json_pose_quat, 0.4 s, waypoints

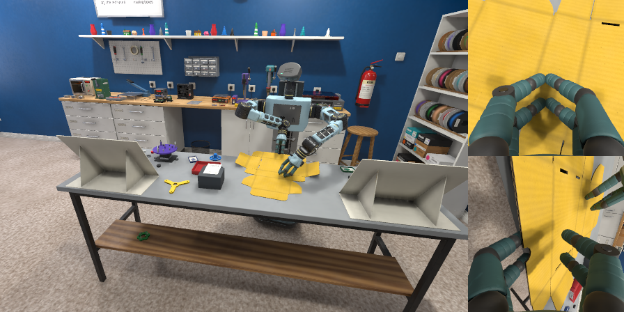R 392 1 45, 74 1 -67, 67 1 74, 41, tips 19 -29 131, 19 28 131, -19 28 131, -19 -29 131. L 620 51 26, 16 -55 -82, -96 -27 -1, 0, tips 19 6 132, 19 -8 131, -19 -7 128, -19 6 128. Base. Camera 1760 105 637, -87 -26 -42, -30 95 2
{"right": {"position": [0.392, 0.001, 0.045], "rotation": [0.283, 0.643, 0.650, 0.288], "gripper": 0.041, "thumb": [0.019, -0.029, 0.131], "index": [0.019, 0.028, 0.131], "middle": [-0.019, 0.028, 0.131], "ring": [-0.019, -0.029, 0.131]}, "left": {"position": [0.620, 0.051, 0.026], "rotation": [0.180, 0.760, -0.576, 0.242], "gripper": 0.000, "thumb": [0.019, 0.006, 0.132], "index": [0.019, -0.008, 0.131], "middle": [-0.019, -0.007, 0.128], "ring": [-0.019, 0.006, 0.128]}, "base": [0.000, 0.000, 0.000]}

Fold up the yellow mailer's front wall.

{"right": {"position": [0.422, 0.001, 0.127], "rotation": [0.284, 0.643, 0.650, 0.287], "gripper": 0.040, "thumb": [0.019, -0.028, 0.131], "ring": [-0.019, -0.028, 0.131]}, "left": {"position": [0.619, 0.051, 0.017], "rotation": [0.182, 0.760, -0.576, 0.240], "thumb": [0.019, 0.000, 0.129], "index": [0.019, -0.002, 0.128]}}
